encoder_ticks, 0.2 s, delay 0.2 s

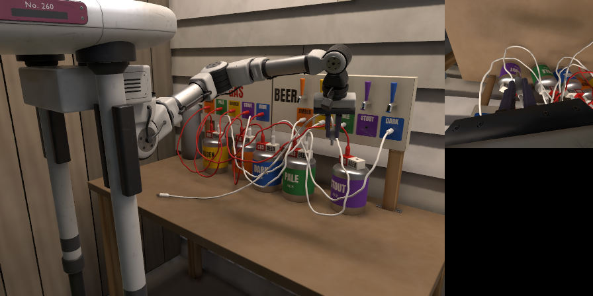R joints -10 109 83 88 88 101 76, 731 -301 307, 28 11 -96, -43 90 -2, 14. Torso joints 641. Base. Camera -214 -724 539, 71 65 -27, 67 -74 -1
1940,3289,2992,3048,3050,3192,2918,14,641,0,0,2048

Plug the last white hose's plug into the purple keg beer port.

1994,3305,3075,2923,3223,3070,3157,0,641,0,0,2048
